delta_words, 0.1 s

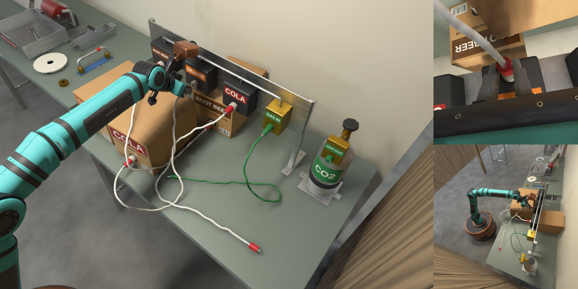R -109 777 899, 45 71 54, -77 0 64, 21. Base. Camera 1800, 1 78 63, 100 -1 0

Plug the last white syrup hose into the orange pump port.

R right 5 up 1 away 6 tipaway 0 close 21
